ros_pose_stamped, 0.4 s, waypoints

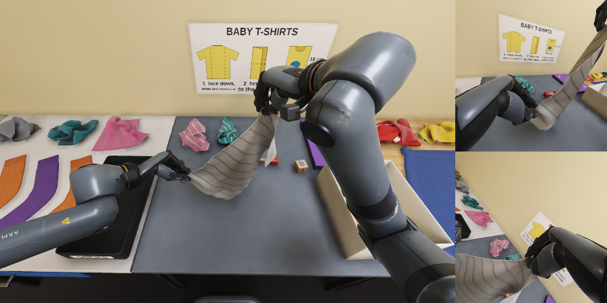R 488 -83 392, 28 12 -95, 86 40 31, 0, tips 16 44 121, 24 57 124, 6 57 123, -13 53 121. L 443 116 199, -2 -73 -68, -99 9 -7, 0, tips 15 -41 123, 24 -49 124, 6 -48 124, -13 -48 121. Base. Head 0 49. Camera 128 0 659, 66 0 -75, 0 -100 0
right_pose: {position: {x: 0.4877, y: -0.0831, z: 0.3917}, orientation: {x: 0.532, y: 0.833, z: 0.129, w: 0.086}}
right_gripper: {position: 0.0000}
right_thumb: {thumb_x: 0.0160, thumb_y: 0.0445, thumb_z: 0.1209}
right_index: {index_x: 0.0244, index_y: 0.0566, index_z: 0.1238}
right_middle: {middle_x: 0.0056, middle_y: 0.0574, middle_z: 0.1231}
right_ring: {ring_x: -0.0131, ring_y: 0.0532, ring_z: 0.1210}
left_pose: {position: {x: 0.4435, y: 0.1156, z: 0.1987}, orientation: {x: 0.606, y: -0.687, z: 0.294, w: 0.272}}
left_gripper: {position: 0.0000}
left_thumb: {thumb_x: 0.0154, thumb_y: -0.0408, thumb_z: 0.1234}
left_index: {index_x: 0.0236, index_y: -0.0490, index_z: 0.1245}
left_middle: {middle_x: 0.0056, middle_y: -0.0477, middle_z: 0.1243}
left_ring: {ring_x: -0.0126, ring_y: -0.0478, ring_z: 0.1212}
base: {forward: 0.0000, left: 0.0000, turn_left: 0.000}
head: {pan: 0.002, tilt: 0.850}

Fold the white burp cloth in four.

right_pose: {position: {x: 0.4766, y: -0.0939, z: 0.3704}, orientation: {x: 0.537, y: 0.835, z: 0.100, w: 0.072}}
right_thumb: {thumb_x: 0.0204, thumb_y: 0.0676, thumb_z: 0.1087}
right_index: {index_x: 0.0234, index_y: 0.0399, index_z: 0.1166}
right_middle: {middle_x: 0.0056, middle_y: 0.0507, middle_z: 0.1200}
right_ring: {ring_x: -0.0133, ring_y: 0.0538, ring_z: 0.1211}
left_pose: {position: {x: 0.4454, y: 0.1492, z: 0.2376}, orientation: {x: 0.603, y: -0.728, z: 0.246, w: 0.213}}
left_thumb: {thumb_x: 0.0220, thumb_y: -0.0740, thumb_z: 0.1063}
left_index: {index_x: 0.0217, index_y: -0.0298, index_z: 0.1148}
left_middle: {middle_x: 0.0056, middle_y: -0.0375, middle_z: 0.1184}
left_ring: {ring_x: -0.0130, ring_y: -0.0480, ring_z: 0.1212}
base: {forward: -0.0001, left: 0.0000, turn_left: 0.000}
head: {pan: 0.000, tilt: 0.850}
